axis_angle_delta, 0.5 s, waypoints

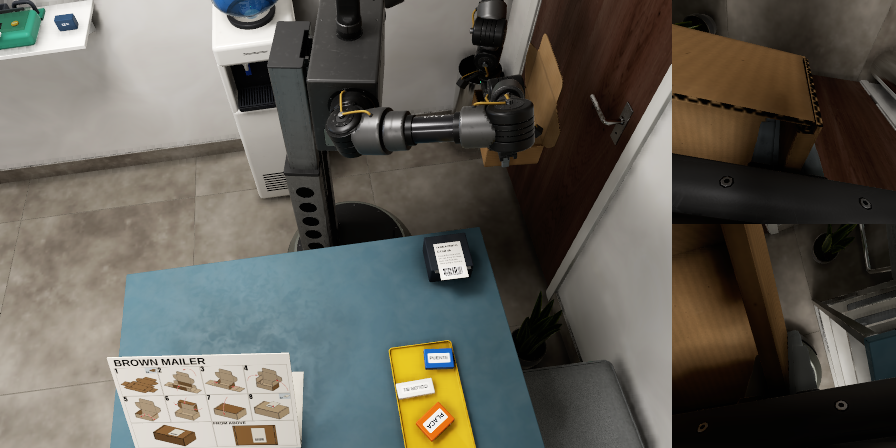R 501 -114 146, 17 2 -98, 13 -99 0, 9. L 469 114 145, 17 3 -99, -13 99 0, 9. Base. Camera 201 -1194 1489, -11 53 -84, 99 9 -7

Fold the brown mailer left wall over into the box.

right position: -0.3 0.0 0.2; rotation: 0.19 -0.91 0.38 0.3; gripper: 0.0
left position: -0.2 0.0 0.1; rotation: 0.87 -0.29 0.39 0.5; gripper: 0.0
base: 7.0 0.0 -0.3
